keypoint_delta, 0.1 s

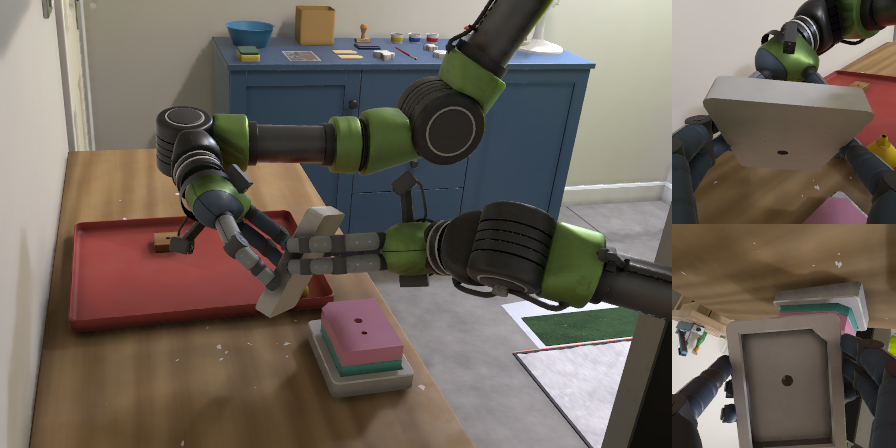R -33 420 735, 72 53 -45, 27 38 88, 92, tips 0 -53 145, 12 56 147, -12 56 147. L -3 393 738, -96 21 20, 27 38 88, 92, tips 0 55 145, 12 -54 146, -12 -54 146. Base. Camera 532, 3 43 90, 100 -6 0

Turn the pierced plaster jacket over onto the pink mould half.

R500501500501501505498498497t500500500i500501501m500501501 L500500500496494486504505513t500475499i500521500m500520500 B500500500
